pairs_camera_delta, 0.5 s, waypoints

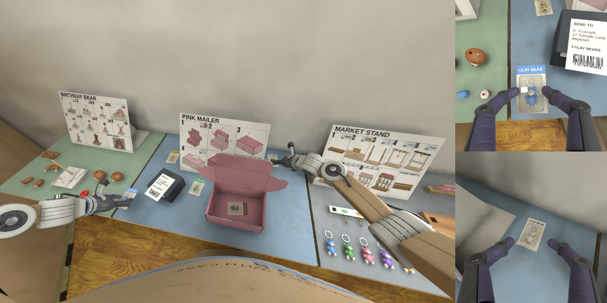R 264 40 773, -16 -4 99, 97 -17 15, 56, tips 0 -37 146, 0 36 147. L -430 196 630, 8 16 98, 97 21 -11, 37, tips 0 26 146, 0 -28 147. Base. Camera 692, 0 -64 -77

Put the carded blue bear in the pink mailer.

R: position x=+1 y=+0 z=+0 grip=+1 thumb thumb_x=+0 thumb_y=+0 thumb_z=+0 index index_x=+0 index_y=+0 index_z=+0 | L: position x=+94 y=-13 z=-47 rotation rx=+11.6 ry=+15.4 rz=-1.8 grip=-15 thumb thumb_x=+0 thumb_y=-14 thumb_z=-4 index index_x=+0 index_y=+25 index_z=-9 | base forward=+0 left=+0 turn_left=+0.0
